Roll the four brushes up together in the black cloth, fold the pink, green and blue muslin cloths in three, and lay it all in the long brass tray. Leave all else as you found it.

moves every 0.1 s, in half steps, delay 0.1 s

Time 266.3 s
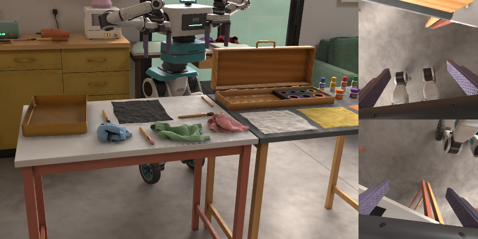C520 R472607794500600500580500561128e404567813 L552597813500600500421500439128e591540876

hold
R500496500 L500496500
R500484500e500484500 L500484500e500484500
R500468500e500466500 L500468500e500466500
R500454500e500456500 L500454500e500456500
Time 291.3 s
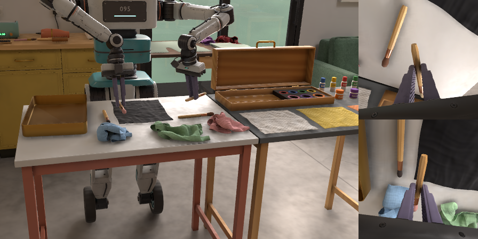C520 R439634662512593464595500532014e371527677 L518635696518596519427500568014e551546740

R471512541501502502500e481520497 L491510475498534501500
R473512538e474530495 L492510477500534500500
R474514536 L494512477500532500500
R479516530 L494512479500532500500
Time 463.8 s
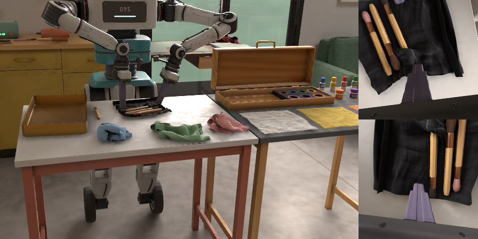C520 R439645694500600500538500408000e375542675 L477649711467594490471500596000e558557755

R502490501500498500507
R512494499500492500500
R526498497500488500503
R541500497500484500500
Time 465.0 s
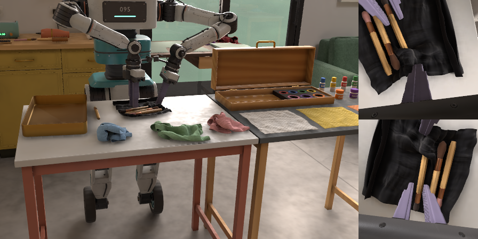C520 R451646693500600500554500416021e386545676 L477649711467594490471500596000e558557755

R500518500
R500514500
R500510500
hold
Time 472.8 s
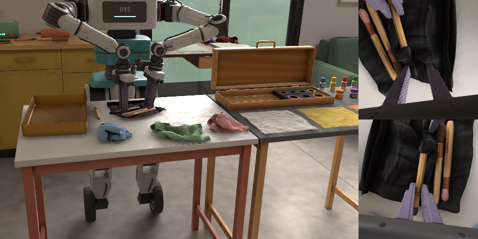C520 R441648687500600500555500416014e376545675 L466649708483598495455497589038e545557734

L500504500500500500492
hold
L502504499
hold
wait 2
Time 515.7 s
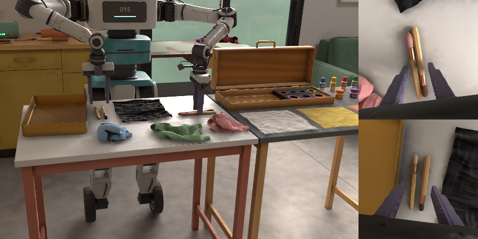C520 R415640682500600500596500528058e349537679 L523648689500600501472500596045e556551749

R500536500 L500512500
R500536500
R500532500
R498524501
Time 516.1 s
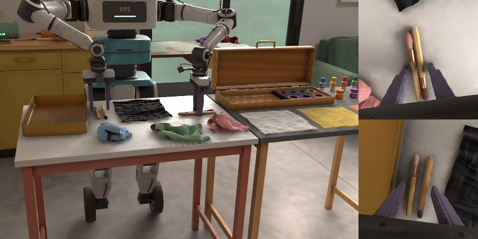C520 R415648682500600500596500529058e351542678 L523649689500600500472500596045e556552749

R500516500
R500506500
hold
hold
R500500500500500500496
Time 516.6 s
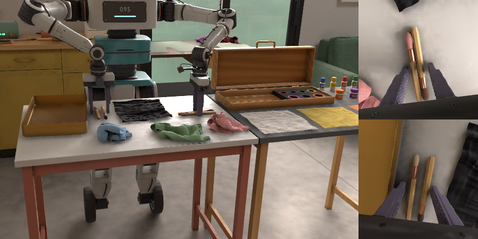C520 R415649682500600500596500529058e351543678 L523649689500600500472500596045e556552749

hold
hold
R500500500500500500496
hold
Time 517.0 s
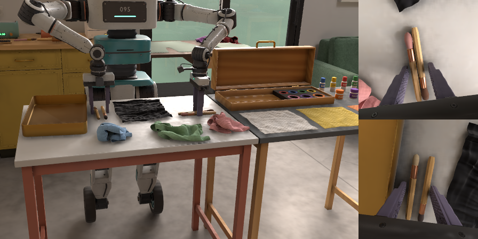C520 R415649682500600500596500529050e351543678 L523649689500600500472500596045e556552749

R500500500500500500496
hold
R500500500500500500496
hold
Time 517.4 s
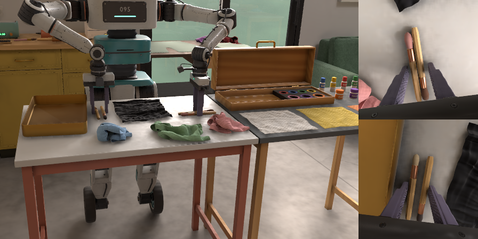C520 R415649682500600500596500529042e351543678 L523649689500600500472500596045e556552749

R500500500500500500496
hold
R500500500500500500496
hold
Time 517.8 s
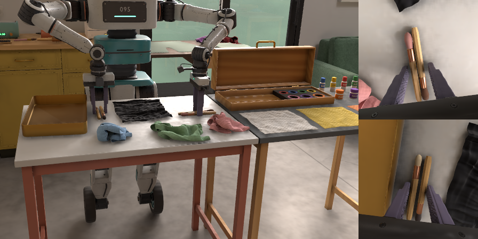C520 R415649682500600500596500529034e351543678 L523649689500600500472500596045e556552749

R500500500500500500496
hold
R500500500500500500496
hold
hold
hold
R500500500500500500496
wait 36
R504480501500508500500
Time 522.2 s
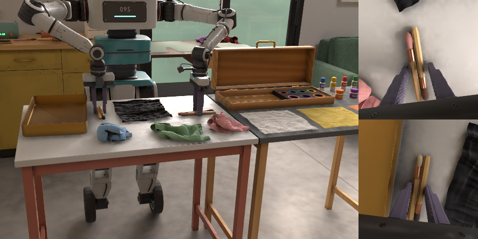C520 R415649682500600500596500529029e351543678 L523649689500600500472500596045e556552749

R506462500500516500500
R508462500500518500500
R512472499500518500500
R518484497500526500500
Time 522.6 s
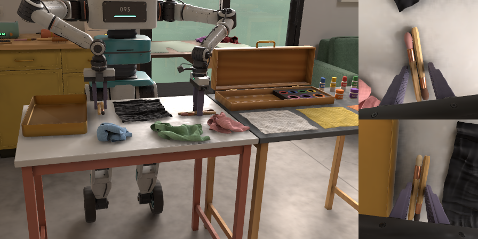C520 R417643682500600500598500518029e351540678 L523649689500600500472500596045e556552749

R520492499500534500500
R527494499500536500500e523496494
R532496498500536500500e533496493
R540496496500536500500
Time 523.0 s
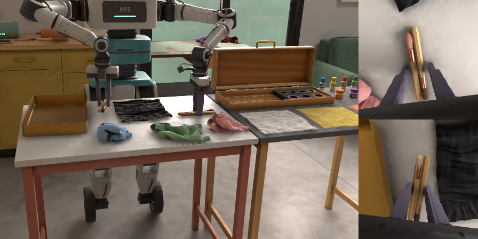C520 R422641681500600500600500493029e356539677 L523649689500600500472500596045e556552749

R544496494500536500500
R547496496500536500500
R549498497499536498500
R552496494499536498500
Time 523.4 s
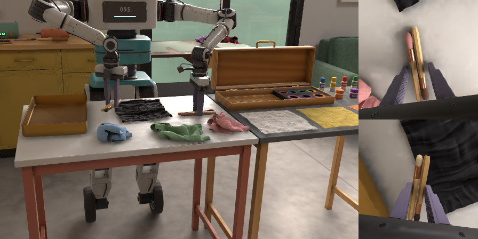C520 R432640680499600500594501465029e365540675 L523649689500600500472500596045e556552749

R552498494500536500500
R553498496500534500500
R553498496499534498500
R551498497499536498500
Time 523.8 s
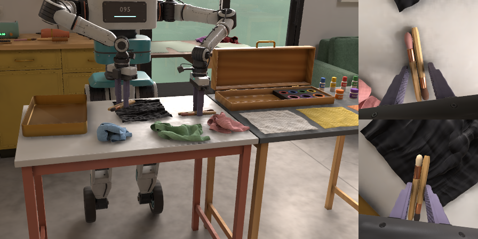C520 R443639679500600500581500441029e376542675 L523649689500600500472500596045e556552749

R548498495500536500500
R547498496500536500500
R543498497500536500500
R536500497499536498500e537496507
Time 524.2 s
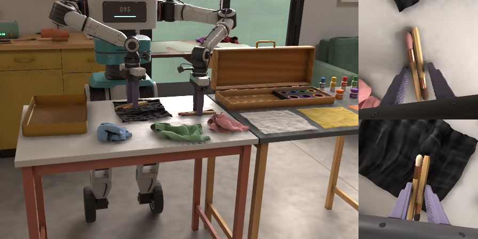C520 R454639678500600501561501421029e386544676 L523649689500600500472500596045e556552749

R532500498499534498500e531498506
R531504498498526501500
R527510499500518500500
R525514500500516500500
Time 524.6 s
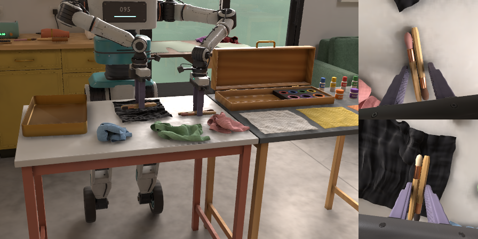C520 R461640678499600500542500409029e392545678 L523649689500600500472500596045e556552749

R523518500500516500500
R516520500500514500500
R510520499499512498500
R504520501498508499500
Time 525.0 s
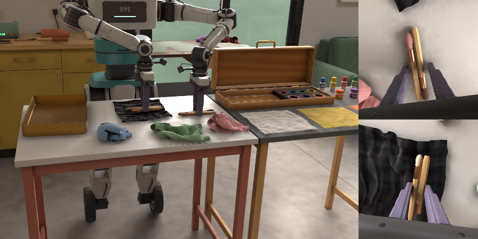C520 R466644678500600501530501405029e396548679 L523649689500600500472500596045e556552749

R502516499
R500514500500500500500
R500514500
R500510500
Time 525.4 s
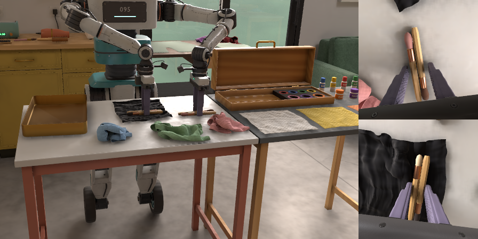C520 R466648678500600500529500404029e397550679 L523649689500600500472500596045e556552749

R500506500
hold
hold
hold
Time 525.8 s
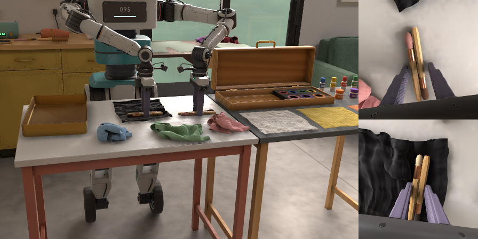C520 R466649678500600500529500404029e397551679 L523649689500600500472500596045e556552749

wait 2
R500500500
R501500502
R498498507
R497496511
R496498509500498500500
R498502507500494500500
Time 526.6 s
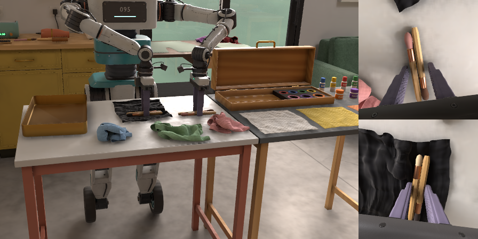C520 R465648680500600500529500404029e397550679 L523649689500600500472500596045e556552749

R499504504500492500500
R499504504500494500500
hold
hold
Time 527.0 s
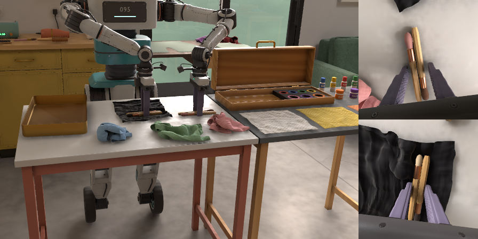C520 R465649681500600500533500406029e397550679 L523649689500600500472500596045e556552749

hold
hold
R500500500500500500510
R500500500500500500508
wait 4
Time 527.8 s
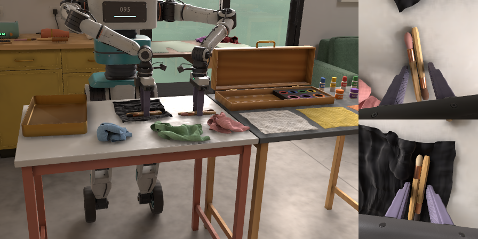C520 R465649681500600500533500406037e397550679 L523649689500600500472500596045e556552749

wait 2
R500488500 L500488500
R500476500 L500478500
R500474500 L500474500
R500478500 L500476500
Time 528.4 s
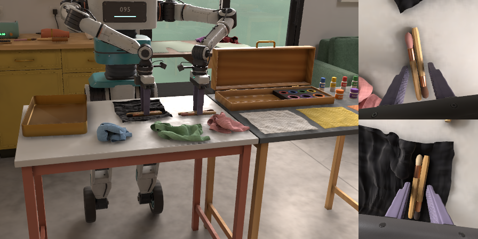C520 R465646681500600500533500406037e396548679 L523646689500600500472500596045e557550750

R499480498 L500478500
R498482499501500502497 L498478499500500500495
R489484490 L488480493
R477484477500504500500 L474480488500500500490
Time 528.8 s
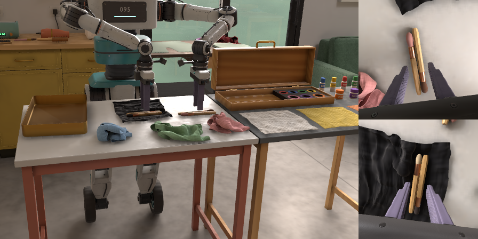C520 R465642680500600500533500406037e395546678 L523641688500600500472500596045e557549750

R463484460 L457482478
R452486451500504500500 L445482471500500500489e476490455
R452492451500506500494 L440486470500498500500e469490452
R460496457500506500493 L441492474e469498454
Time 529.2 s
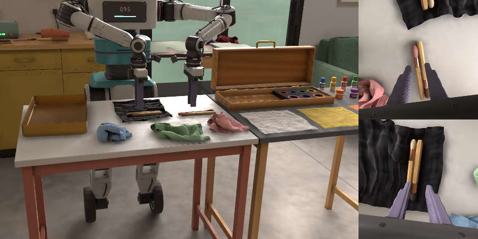C520 R455638670500600500530500404028e385543676 L511637683500600500471500596030e552547742

R470498466 L449498478e474500465
R478500473 L456502483500500500496
R481504476 L459504486
R482506480500500500497 L459506486
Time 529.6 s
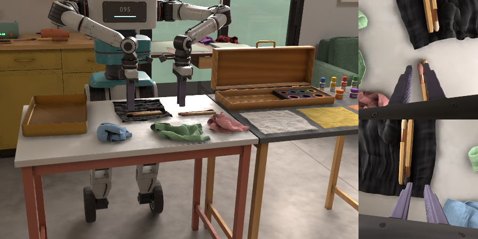C520 R450638664500600500528500404027e380544675 L502637679501600500471500596026e546547734

R485508481 L461510487
R490510484 L463514487498500501496
R493514489 L466518488
R495514491 L468518490
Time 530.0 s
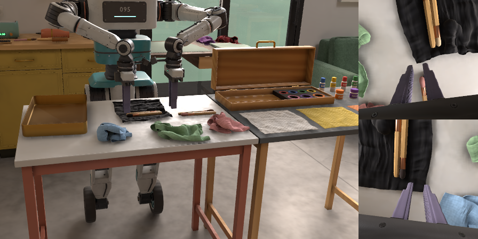C520 R447640660500600500528500404024e378545675 L493639676501600500471500596022e541550729

R498508494 L482512494
R499502498500500500497 L493504498
R501500502500500500497
L500500500
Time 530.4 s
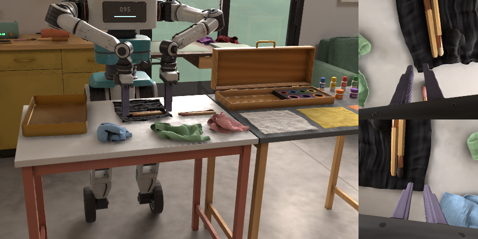C520 R446642659500600500528500404024e378546675 L490641675500600500471500596022e539551727

R500500500500500500497
hold
hold
R500512500 L499512502500500500497
R499526498500500500497 L497526505
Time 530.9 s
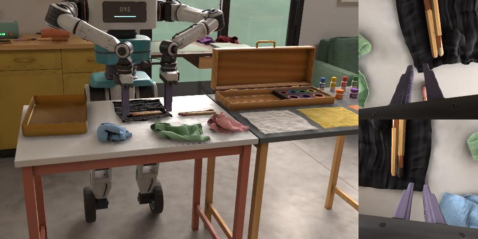C520 R446643660500600500528500404021e378546675 L490642676500600500471500596022e539551727

R499528498 L497528505
R499524498 L499524502e498506499
R500520500 L501522502e498504499
R500518500 L500518500
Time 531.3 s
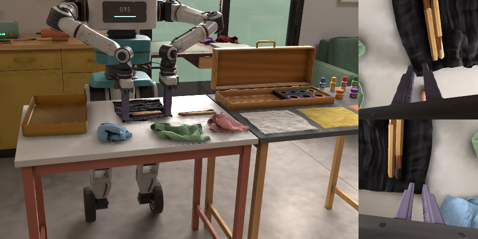C520 R446648659500600500528500404018e380550675 L489648676500600500471500596019e538554727

R500514500 L500514500
R500510500 L500510500
L500504500500500500497
R500504500 L500504500500500500509
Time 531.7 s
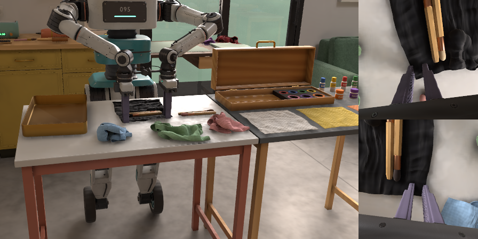C520 R446650659500600500528500404018e380551675 L489650676500600500471500596019e538555727

hold
hold
hold
hold
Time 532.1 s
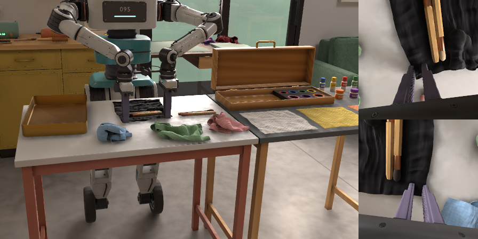C520 R446650659500600500528500404018e380551675 L489650676500600500471500596018e538555727

hold
hold
R500504500500500500495 L500504500501500502495
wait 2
R498504501
